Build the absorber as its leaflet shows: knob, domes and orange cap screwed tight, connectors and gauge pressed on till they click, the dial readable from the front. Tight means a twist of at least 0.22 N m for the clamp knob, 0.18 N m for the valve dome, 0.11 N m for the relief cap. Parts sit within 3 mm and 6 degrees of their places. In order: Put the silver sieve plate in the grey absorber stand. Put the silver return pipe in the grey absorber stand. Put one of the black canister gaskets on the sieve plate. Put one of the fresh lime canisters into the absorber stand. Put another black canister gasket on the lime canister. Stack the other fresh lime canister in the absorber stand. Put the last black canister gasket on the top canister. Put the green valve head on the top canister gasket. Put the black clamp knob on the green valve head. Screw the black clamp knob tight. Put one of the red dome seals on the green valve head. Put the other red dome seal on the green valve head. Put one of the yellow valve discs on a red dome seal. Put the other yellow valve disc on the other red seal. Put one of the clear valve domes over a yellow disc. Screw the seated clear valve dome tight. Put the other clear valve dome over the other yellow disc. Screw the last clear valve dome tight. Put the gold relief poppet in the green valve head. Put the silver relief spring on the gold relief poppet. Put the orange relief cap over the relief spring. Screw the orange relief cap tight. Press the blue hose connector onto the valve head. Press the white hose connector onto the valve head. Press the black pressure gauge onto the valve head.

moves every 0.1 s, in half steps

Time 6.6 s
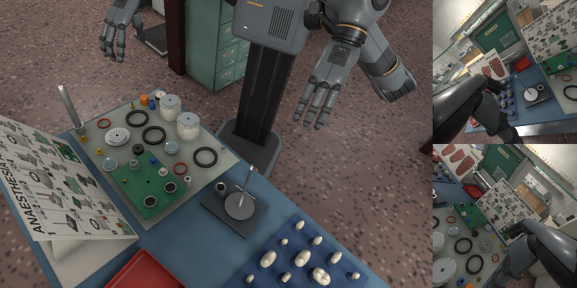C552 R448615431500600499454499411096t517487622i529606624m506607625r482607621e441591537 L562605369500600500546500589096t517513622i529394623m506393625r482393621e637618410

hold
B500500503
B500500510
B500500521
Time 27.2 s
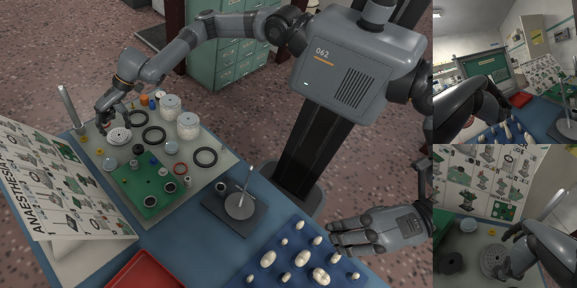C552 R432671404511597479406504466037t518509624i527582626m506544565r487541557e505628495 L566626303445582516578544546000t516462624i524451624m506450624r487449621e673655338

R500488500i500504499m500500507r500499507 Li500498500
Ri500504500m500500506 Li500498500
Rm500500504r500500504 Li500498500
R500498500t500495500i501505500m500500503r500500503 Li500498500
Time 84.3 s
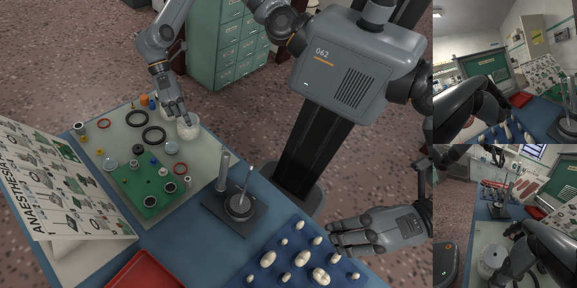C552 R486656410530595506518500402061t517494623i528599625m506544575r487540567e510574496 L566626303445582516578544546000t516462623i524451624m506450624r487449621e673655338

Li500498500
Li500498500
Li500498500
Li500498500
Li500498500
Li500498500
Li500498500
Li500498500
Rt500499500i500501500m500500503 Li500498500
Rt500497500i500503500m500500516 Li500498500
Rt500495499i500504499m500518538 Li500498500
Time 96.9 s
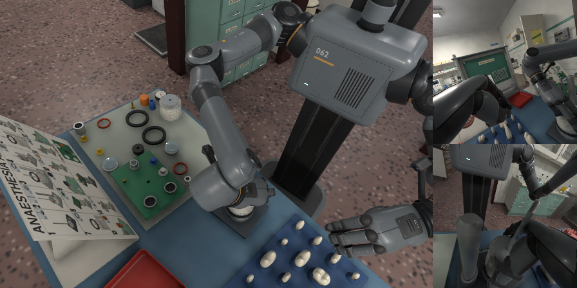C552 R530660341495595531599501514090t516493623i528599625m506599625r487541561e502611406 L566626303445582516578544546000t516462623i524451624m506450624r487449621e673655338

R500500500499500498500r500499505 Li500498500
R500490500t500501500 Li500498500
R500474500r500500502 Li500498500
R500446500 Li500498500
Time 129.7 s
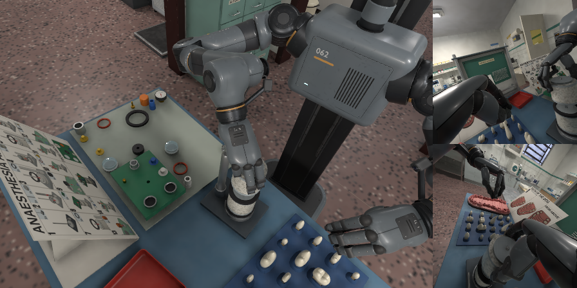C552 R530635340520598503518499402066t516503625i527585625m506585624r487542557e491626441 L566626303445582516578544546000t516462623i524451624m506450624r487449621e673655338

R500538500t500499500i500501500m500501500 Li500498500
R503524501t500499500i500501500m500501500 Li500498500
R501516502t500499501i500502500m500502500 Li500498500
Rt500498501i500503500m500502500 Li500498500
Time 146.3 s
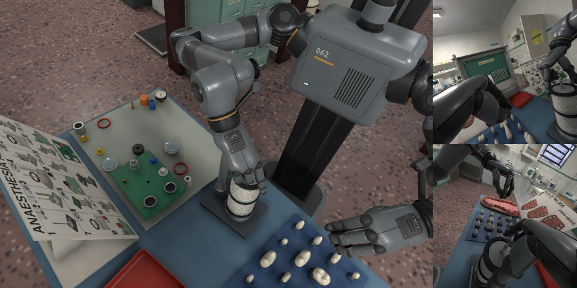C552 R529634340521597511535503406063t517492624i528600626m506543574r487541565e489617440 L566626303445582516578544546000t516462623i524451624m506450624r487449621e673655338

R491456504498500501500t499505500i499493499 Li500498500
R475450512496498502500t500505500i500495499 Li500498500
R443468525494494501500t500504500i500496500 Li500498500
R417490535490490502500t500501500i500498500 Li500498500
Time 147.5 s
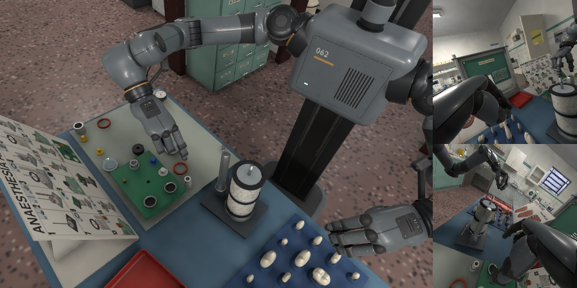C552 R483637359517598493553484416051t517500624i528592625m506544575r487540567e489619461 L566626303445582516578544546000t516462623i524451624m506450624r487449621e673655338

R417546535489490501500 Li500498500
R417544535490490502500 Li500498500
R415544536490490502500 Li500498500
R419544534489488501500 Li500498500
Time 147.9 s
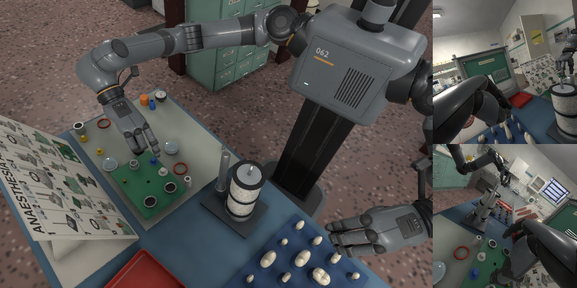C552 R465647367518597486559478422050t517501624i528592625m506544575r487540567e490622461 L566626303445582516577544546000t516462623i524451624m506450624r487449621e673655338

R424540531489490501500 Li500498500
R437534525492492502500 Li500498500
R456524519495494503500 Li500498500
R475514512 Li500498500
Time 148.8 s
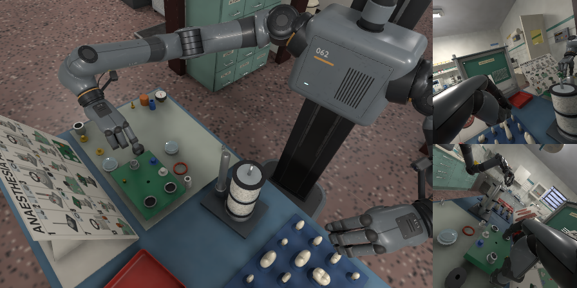C552 R450655373519596479564472429050t517501624i528592625m506544575r487540567e490623454 L566626303445582516578544546000t516462623i524451624m506450624r487449621e673655338

R500500500500500500500 Li500498500
Li500498500
Li500498500
Li500498500
Li500498500
Li500498500
Rt500498500i500503500m500500506 Li500498500
Rt500493500i501506500m500505524 Li500498500
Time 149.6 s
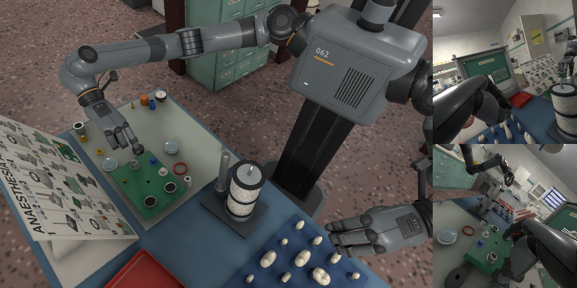C552 R450655373519596479564472429050t517501624i528592625m506543575r487540567e490623454 L566626303445582516578544546000t516462623i524451624m506450624r487449621e673655338

Rt500492500i501512499m500529544 Li500498500
Rt500490499i501509500m500552542 Li500498500
Rt500492498m500553525 Li500498500
Ri500503499m500534507 Li500498500
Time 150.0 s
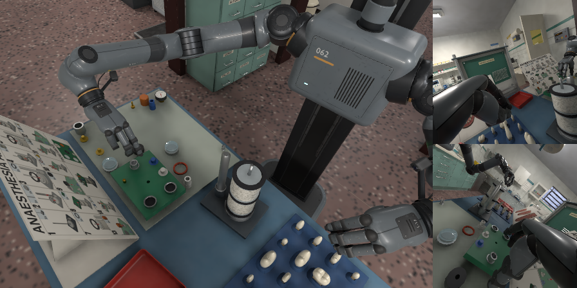C552 R450655373519596479564472429089t517490623i529604624m506588625r487540567e490623454 L566626303445582516578544546000t516462623i524451624m506450624r487449621e673655338

Rm500517499 Li500498500
Rm500509500 Li500498500
Rm500506500 Li500498500
R500502500t500510502i500496501m500494500 Li500498500
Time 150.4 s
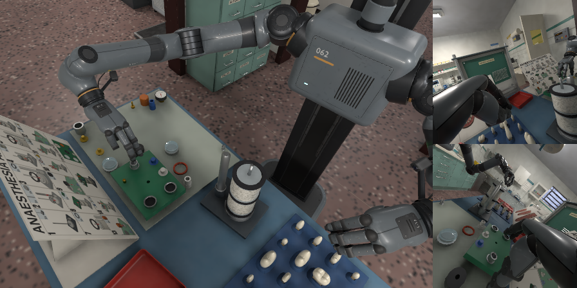C552 R450655373519596479564472429096t517487622i529605624m506606625r487540567e490623454 L566626303445582516578544546000t516462623i524451624m506450624r487449621e673655338

R502508499t500516502i499490501m500489500e499496503 Li500498500
R504516500t500516501i499489500m500489499 Li500498500
R504520500t500511500i499491499m500489500 Li500498500
R506522499t500509500i499493499m500488500 Li500498500
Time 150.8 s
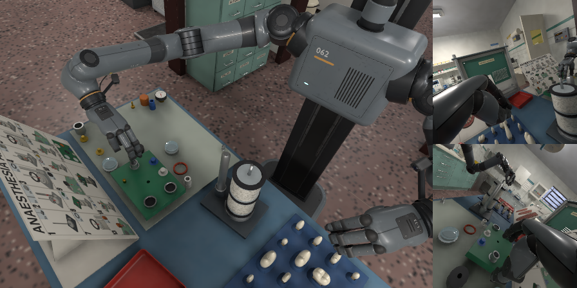C552 R450658373519596479564472429072t517504624i528592625m506594624r487540567e490624454 L566626303445582516578544546000t516462623i524451624m506450624r487449621e673655338

R505520497500498500500m500489500 Li500498500
R505520497i500495500m500495500 Li500498500
R505522497i500495500m500497500 Li500498500
R505522497i500499500m500499500 Li500498500
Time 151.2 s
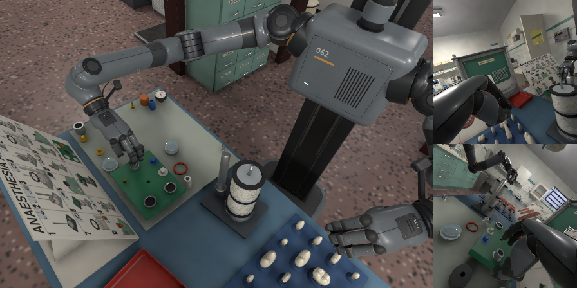C552 R451662372519596480565472429059t517510624i527587625m506584625r487540567e490626454 L566626303445582516578544546000t516462623i524451624m506450624r487449621e673655338

R505522497t500506499i500498500m500496499r500500498 Li500498500
R505522496t500499500m500499500r500500499 Li500498500
R504522494t500504500i500496500m500497500r500500499 Li500498500
R503520496t500498500i500499500m500502501r500500501 Li500498500
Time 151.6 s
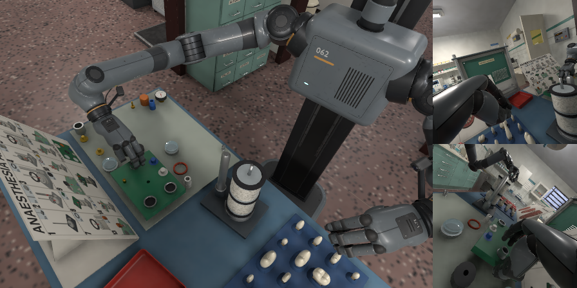C552 R452667372519596480565472429054t517512624i527584625m506582624r487540566e491628453 L566626303445582516578544546000t516462623i524451624m506450624r487449621e673655338

R503518496t500499500i500499500 Li500498500
R504514498m500502500 Li500498500
R504508498 Li500498500
Li500498500
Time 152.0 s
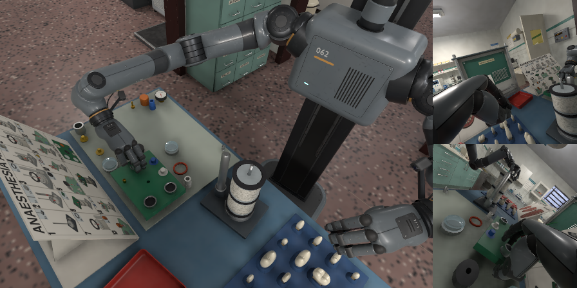C552 R453670371519596480565472429055t517511624i527583625m506583625r487540567e492629453 L566626303445582516578544546000t516462623i524451624m506450624r487449621e673655338

R500500500 Li500498500
Rt500504500i500496500m500495500 Li500498500
Rt500505500i500495500 Li500498500
Rm500495500 Li500498500
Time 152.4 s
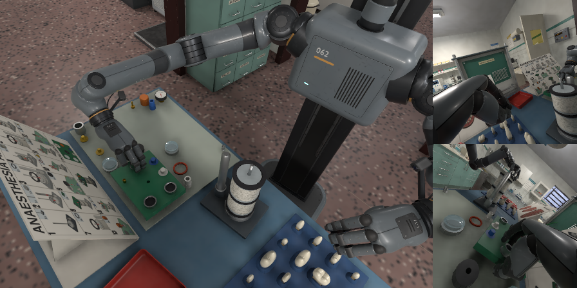C552 R453671371519596480565472429048t517514624i526579625m506579625r487540567e492629453 L566626303445582516578544546000t516462623i524451624m506450624r487449621e673655338

Rt500504500i500495500m500495500 Li500498500
Rt500504500i500495500m500495500 Li500498500
Rt500504500i500495500m500495500 Li500498500
Rt500504500i500495500m500495500 Li500498500
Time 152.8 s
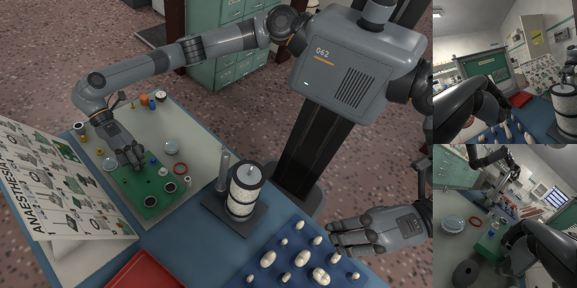C552 R453671371519596480565472429038t517519624i526573625m506573625r487540567e492629453 L566626303445582516578544546000t516462623i524451624m506450624r487449621e673655338

Rt500504500i500495500m500495500 Li500498500
Rt500505500i500495500m500495500 Li500498500
Rt500505500i500495500m500500499 Li500498500
Rt500505500i500495500m500501500 Li500498500
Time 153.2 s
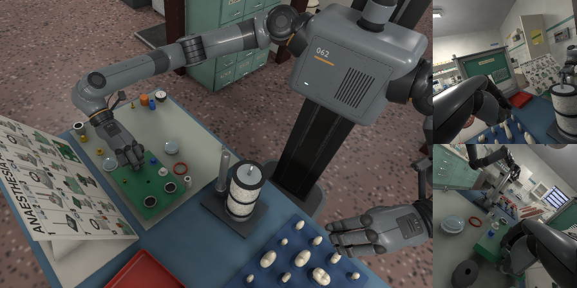C552 R453670371519596480565472429031t517523624i525568625m506572625r487540567e492629453 L566626303445582516577544546000t516462623i524451624m506450624r487449621e673655338

Rt500500499i499495500 Li500498500
Rt500508498i500495499m500494499r500500499 Li500498500
Rt501519495i499490497m500489497r500500497 Li500498500
Rt503529491i499486495m500485495 Li500498500
Ri499486495r500500497 Li500498500
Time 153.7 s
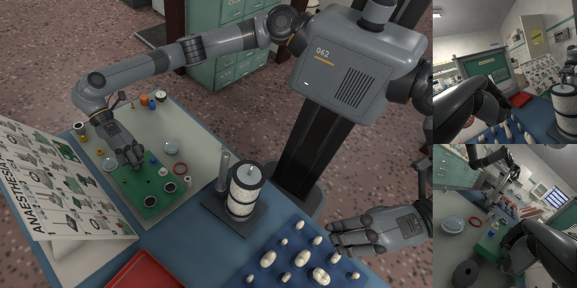C552 R453670371519596480565472429027t517525623i525566625m506570625r487540565e492629453 L566626303445582516577544546000t516462623i524451624m506450624r487449621e673655338

R500500500t503528491m500485495r500500497 Li500498500
R500494500i499487496r500500497 Li500498500
R500488500m500484494r500500497 Li500498500
R499478498t504527491r500500497 Li500498500
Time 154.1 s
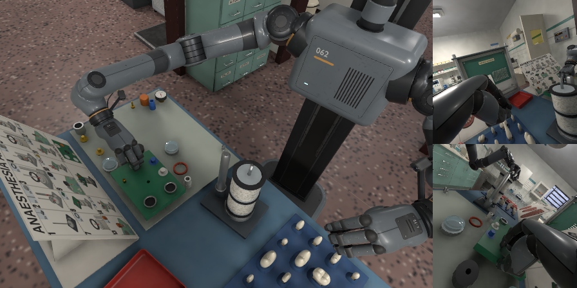C552 R453670371519596480565473429025t516526623i525564624m506571625r487540561e491629453 L566626303445582516578544546000t516462623i524451624m506450624r487449621e673655338

R500468500 Li500498500
R500458500r500501497 Li500498500
R502454499 Li500498500
R502456499 Li500498500
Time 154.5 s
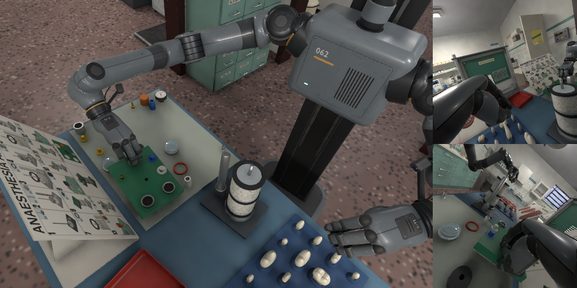C552 R453664371518596481565474429025t517527623i525565624m506572626r487541558e491626454 L566626303445582516578544546000t516462623i524451624m506450624r487449621e673655338

R501468502m500482492r500501499 Li500498500
Li500498500
Li500498500
R500496500496500497500 Li500498500
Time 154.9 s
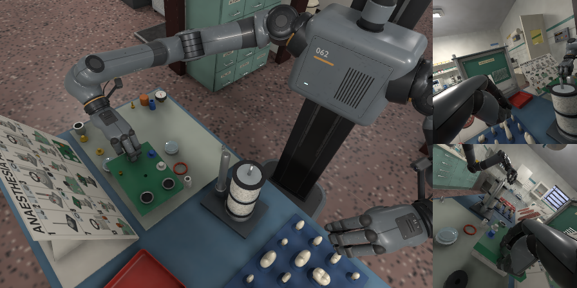C552 R453659371518596481565474429025t517527623i525565624m506572626r487542557e490625454 L566626303445582516578544546000t516462623i524451624m506450624r487449621e673655338

Li500498500
Li500498500
R503496501496500497500 Li500498500
Li500498500
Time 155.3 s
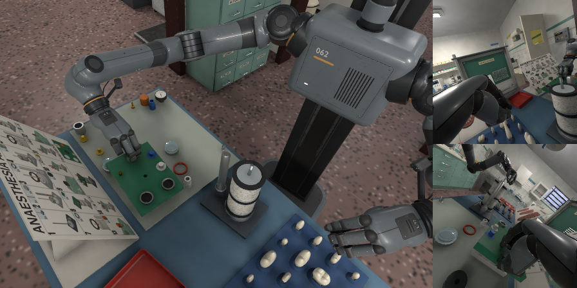C552 R453659371519596480565473429025t517527623i525565624m506572626r487542557e490625454 L566626303445582516578544546000t516462623i524451624m506450624r487449621e673655338

R501486502 Li500498500
R501472502 Li500498500
R503448501e493476508 Li500498500
R506426499e490468507 Li500498500
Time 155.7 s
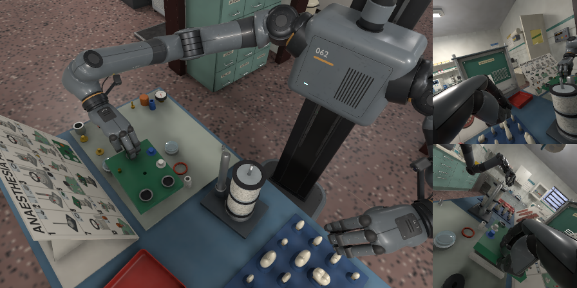C552 R453654371519596480565473429025t517527623i525565624m506572626r487542557e490623455 L566626303445582516578543546000t516462623i524451624m506450624r487449621e673655338

R516408497e492472506 Li500498500
R528400493494498496500 Li500498500
R540404492494496496500 Li500498500
R554410488496494495500 Li500498500
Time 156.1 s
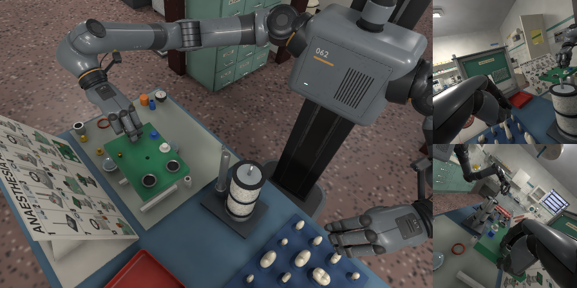C552 R458635369519596479566471430025t517527623i525565624m506572626r487542557e488617456 L566626303445582516578544546000t516462623i524451624m506450624r487449621e673655338

R566420484496492495500 Li500498500
R574428483495492494500 Li500498500
R582440481495494494500e499490512 Li500498500
R587448479495494494500 Li500498500
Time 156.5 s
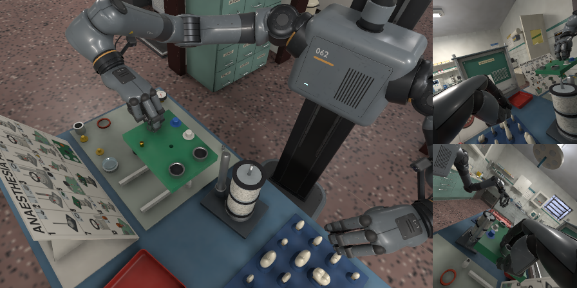C552 R472621366522595479568469434025t517527623i525565624m506572626r487542557e488615458 L566626303445582516578544546000t516462623i524451624m506450624r487449621e673655338

R592456479495492494500t504525491m500481491 Li500498500
R595464477493492494500 Li500498500
R597468476495494494500 Li500498500
R594468478495494494500 Li500498500
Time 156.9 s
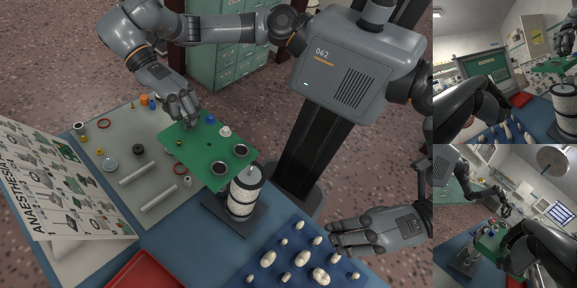C552 R495613360526594479571467438025t518527623i525565624m506572626r487542557e488615458 L566626303445582516578544546000t516462623i524451624m506450624r487449621e673655338

R589470478495492494500 Li500498500
R584472480495494494500e499496483 Li500498500
R562482486495496494500 Li500498500
R537496494 Li500498500
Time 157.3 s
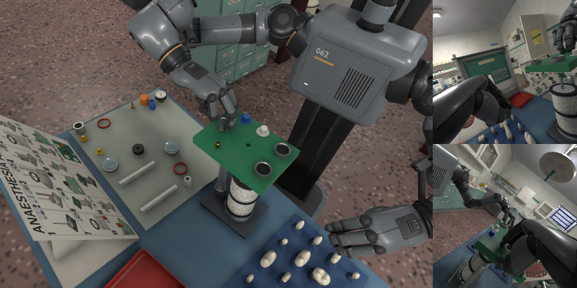C552 R511608356529593479573464442025t518527623i525565624m506572626r487542557e488615455 L566626303445582516578544546000t516462623i524451624m506450624r487449621e673655338

R516508497 Li500498500
R506510499 Li500498500
R502512499496500497500 Li500498500
R500512500t502525492 Li500498500
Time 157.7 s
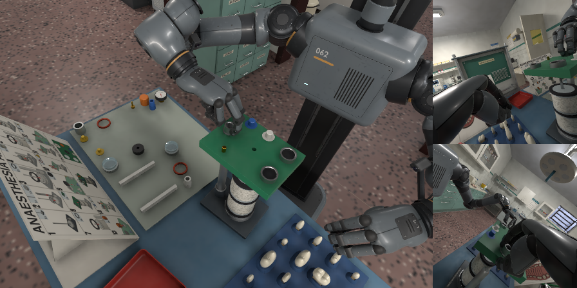C552 R514610355530593478573463442025t518527623i525565624m506572625r487542557e488616455 L566626303445582516578544546000t516462623i524451624m506450624r487449621e673655338

R501512502 Li500498500
R501512502 Li500498500
R501512502 Li500498500
R501510502 Li500498500
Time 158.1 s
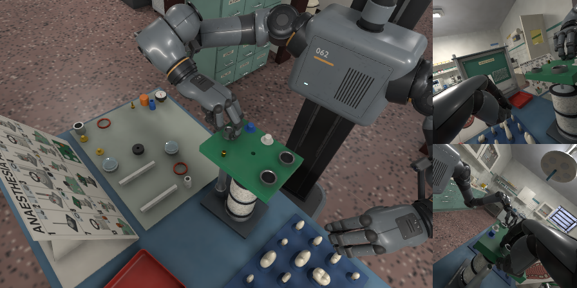C552 R514614355530593478573463443025t518527623i525565624m506571625r487542557e488618456 L566626303445582516578544546000t516462623i524451624m506450624r487449621e673655338

R501506502 Li500498500
Li500498500
Li500498500
R500494500 Li500498500
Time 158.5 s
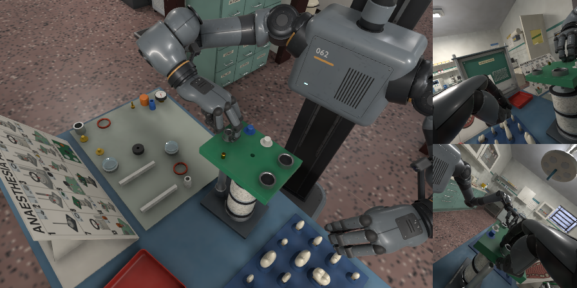C552 R514616355530593478573463443025t518527623i525565624m506572625r487542557e489619456 L566626303445582516578544546000t516462623i524451624m506450624r487449621e673655338

Rt501525492i499488496m500481491 Li500498500
Li500498500
R501496502 Li500498500
Li500498500
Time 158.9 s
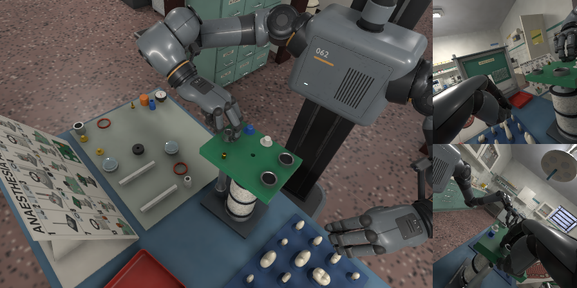C552 R514616355530593478573463443025t517527623i525565624m506572626r487542557e489619456 L566626303445582516578544546000t516462623i524451624m506450624r487449621e673655338

Li500498500
Li500498500
Li500498500
R501494502 Li500498500
Li500498500
Li500498500
Li500498500
Li500498500
R501496502498498496500 Li500498500
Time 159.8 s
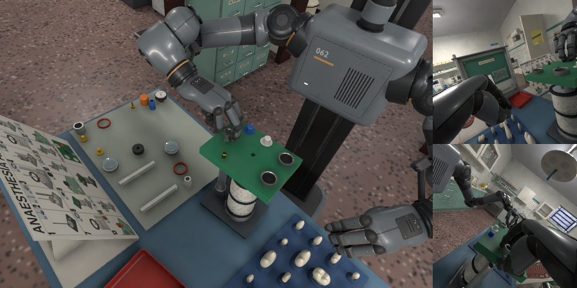C552 R514615355530593478573463443025t517527623i525565624m506572626r487542557e489619456 L566626303445582516578544546000t516462623i524451624m506450624r487449621e673655338

R503500501 Li500498500
R504504498498496496500 Li500498500
R502506499500496496500 Li500498500
R502504499500496496500 Li500498500
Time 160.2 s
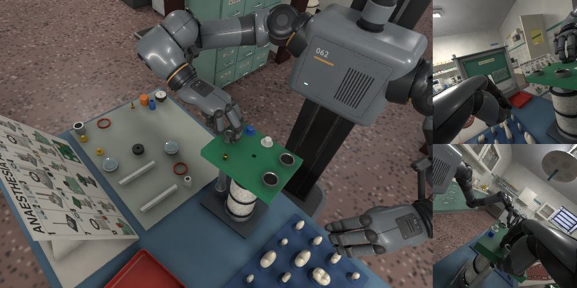C552 R515616355531593479574463444025t517527623i525565624m506572625r487542557e489620455 L566626303445582516578544546000t516462623i524451624m506450624r487449621e673655338

Li500498500
Li500498500
Li500498500
Li500498500
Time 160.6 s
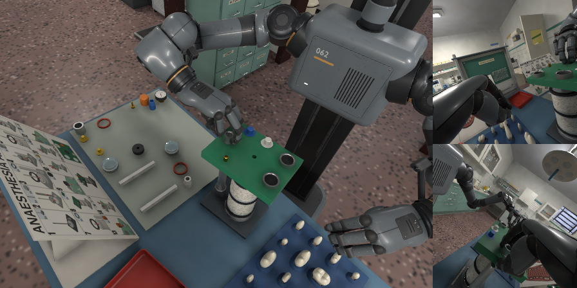C552 R515617355532593481574463445025t517527623i525565624m506572625r487542557e489620455 L566626303445582516578544546000t516462623i524451624m506450624r487449621e673655338

Li500498500
Li500498500
R500498500 Li500498500
R501502502 Li500498500
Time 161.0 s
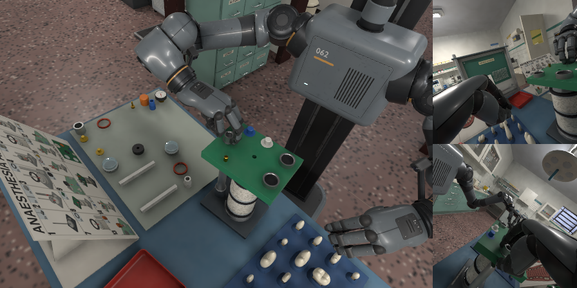C552 R515617355532593480574463445025t517527623i525565624m506572625r487542557e489620455 L566626303445582516578544546000t516462623i524451624m506450624r487449621e673655338

R501506502498500496500 Li500498500
R501508502 Li500498500
R500506500t502524493i499489497m500480490 Li500498500
R501504502 Li500498500
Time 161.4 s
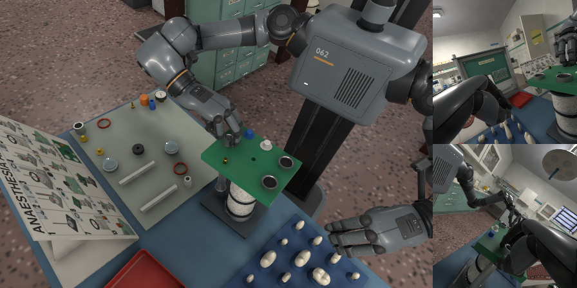C552 R515620355532593481574462445025t517527623i525565624m506571625r487542557e489621455 L566626303445582516578544546000t516462623i524451624m506450624r487449621e673655338

R501504502 Li500498500
Li500498500
Li500498500
Li500498500
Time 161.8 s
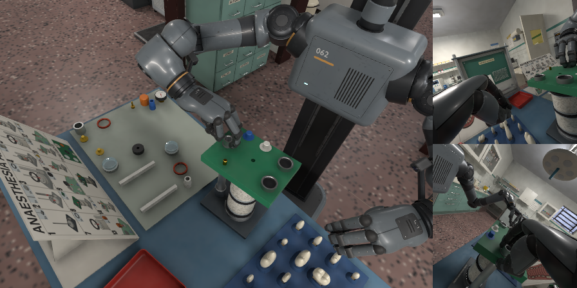C552 R515621355533593481574462445025t517526623i525564624m506571625r487542557e489621455 L566626303445582516578544546000t516462623i524451624m506450624r487449621e673655338

Li500498500
Li500498500
Li500498500
Li500498500
R499502503 Li500498500
R497506504 Li500498500
R497508504497498499500 Li500498500
R498510501 Li500498500
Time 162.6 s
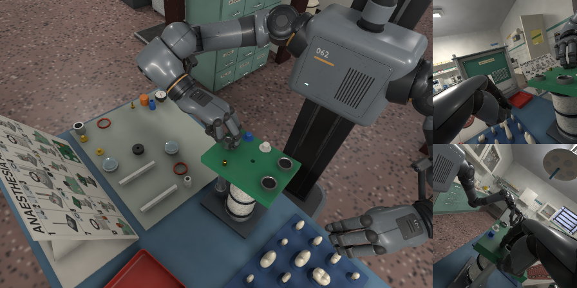C552 R515622355532593481575462445025t517526623i525564624m506571625r487542557e489622456 L566626303445582516577544546000t516462623i524451624m506450624r487449621e673655338

R498510501499500498500 Li500498500
R497510504 Li500498500
R497508504 Li500498500
R497506504 Li500498500
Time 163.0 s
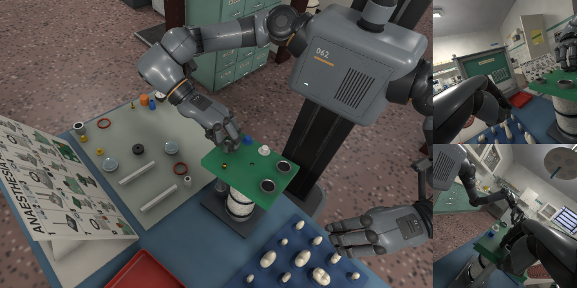C552 R515625355533593481575462445025t517526623i525564624m506571625r487542557e490624456 L566626303445582516578544546000t516462623i524451624m506450624r487449621e673655338

Li500498500
Li500498500
Li500498500
Li500498500
Li500498500
Li500498500
R497500504 Li500498500
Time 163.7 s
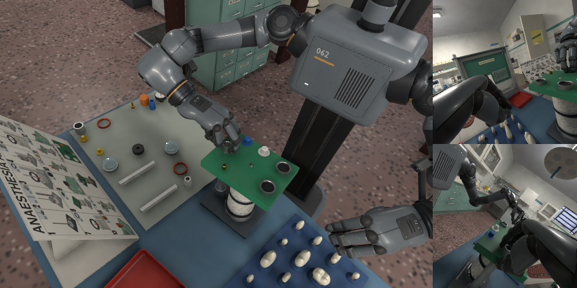C552 R515626355533593481575462445025t517526623i525564624m506571625r487542557e490624456 L566626303445582516577544546000t516462623i524451624m506450624r487449621e673655338

R497504504 Li500498500
R497508504 Li500498500
R497508504 Li500498500
R497506504 Li500498500
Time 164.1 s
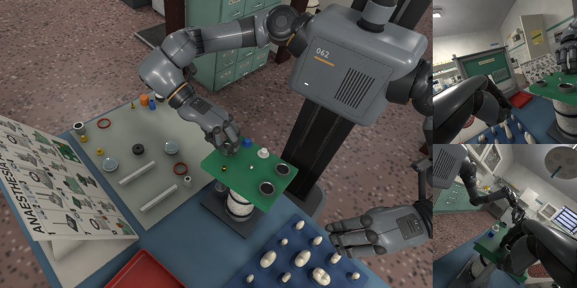C552 R515628355533593481575462445025t517526623i525564624m506571625r487542557e490625457 L566626303445582516577544546000t516462623i524451624m506450624r487449621e673655338

Li500498500
Li500498500
Li500498500
Li500498500
Li500498500
Li500498500
R499500503500500500500t501515496i500494498m500487495 Li500498500
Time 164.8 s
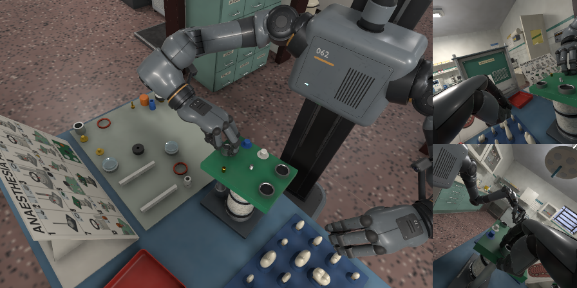C552 R515628355532593481575462445025t517526623i525564625m506571625r487542557e490625457 L566626303445582516578544546000t516462623i524451624m506450624r487449621e673655338

Rt500503500i500499500m500498500 Li500498500
Rt500499500i500501500m500501500 Li500498500
Rt500498500i500501500m500501500 Li500498500
R499500503t500498500i500501500m500501499 Li500498500
